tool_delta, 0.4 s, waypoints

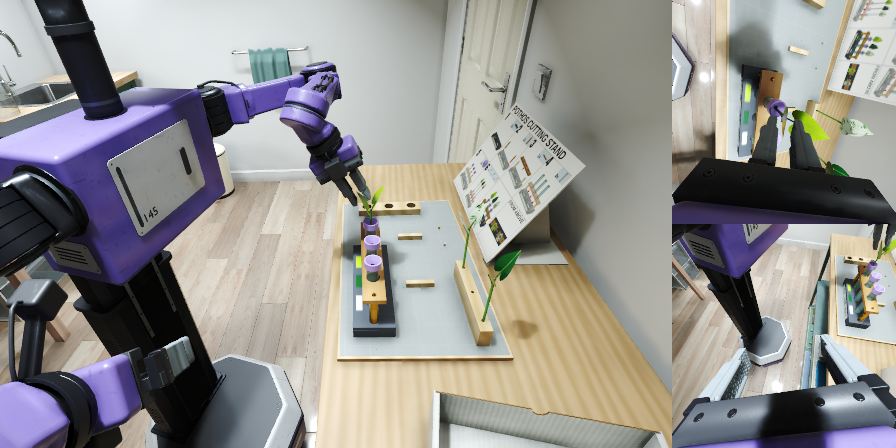R -234 343 236, -8 66 75, 95 -17 25, 94. L 26 401 671, 45 89 5, 89 -45 -4, 20. Base. Camera 1449, -3 57 82, 100 6 0

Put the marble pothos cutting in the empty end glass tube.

R500500500 L496532457500496499503 B500500500
